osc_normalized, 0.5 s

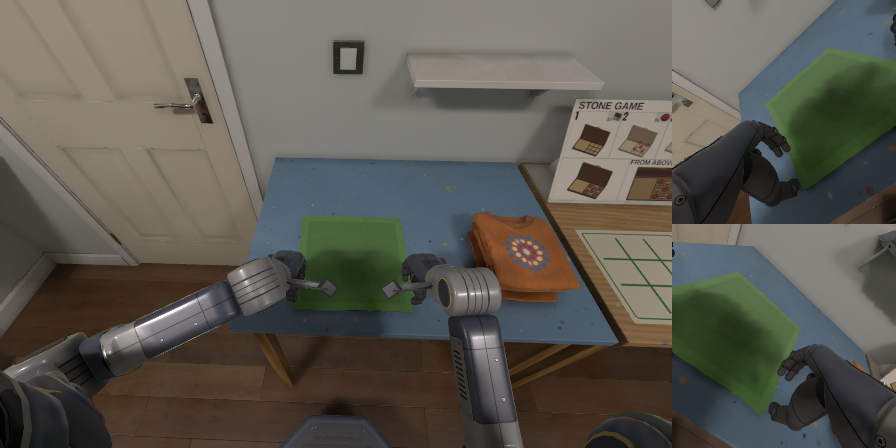R 422 -157 871, 0 0 -100, 100 7 0, 40, tips 15 20 124, 24 74 125, 6 74 125, -10 40 66, -21 39 59. L 419 105 871, -1 1 -100, -100 6 1, 40, tips 15 -19 124, 24 -74 125, 6 -74 125, -10 -40 66, -21 -40 59. Base. Camera 110 3 1460, 64 2 -77, 4 -100 0

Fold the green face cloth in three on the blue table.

[0.036, 0.021, -0.230, 0.015, -0.007, -0.022, 0.16, 0.000, 0.000, 0.000, 0.000, 0.000, 0.000, 0.000, 0.000, 0.000, 0.000, 0.000, 0.000, 0.000, 0.000, 0.000, 0.043, -0.014, -0.235, 0.001, -0.011, 0.023, 0.16, 0.000, 0.000, 0.000, 0.000, 0.000, 0.000, 0.000, 0.000, 0.000, 0.000, 0.000, 0.000, 0.000, 0.000, 0.000, 0.000, 0.000, 0.000]
